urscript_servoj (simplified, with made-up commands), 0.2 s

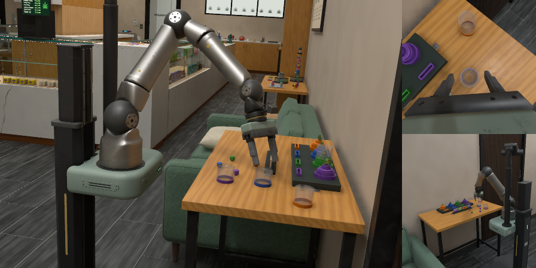R joints 118 -32 114 120 25 29 -154, 527 -1 85, 32 -28 -91, -67 -74 0, 72. Torso joints 440. Base. Camera 588 -1315 488, -20 95 -25, 97 22 6
servoj([2.0642, -0.5660, 1.9857, 2.0906, 0.4369, 0.5089, -2.6903])
rq_move(88)
set_torso([0.440])
set_base([0.000, 0.000, 0.0000])

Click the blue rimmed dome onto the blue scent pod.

servoj([2.0685, -0.5697, 1.9913, 2.0893, 0.4398, 0.5074, -2.6901])
set_base([0.000, 0.000, -0.0001])
